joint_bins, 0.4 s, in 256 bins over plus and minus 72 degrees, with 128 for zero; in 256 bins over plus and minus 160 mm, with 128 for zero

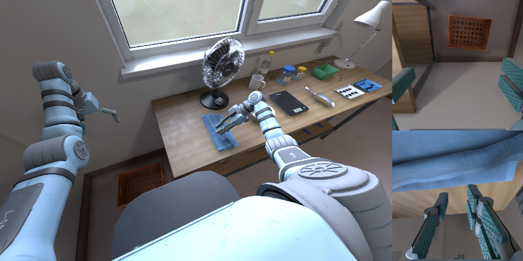R joints 29 35 67 71 -98 -83, 440 -305 68, 13 62 -77, -97 23 2, 30. L joints 70 0 45 0 -115 0, 554 212 199, 0 0 -100, 0 100 0, 120. Torso joints 339. Camera 89 -28 630, 55 -22 -80, -37 -93 0

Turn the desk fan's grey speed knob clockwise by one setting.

149 113 97 104 136 120 63 128 128 128 128 128 128 255 128
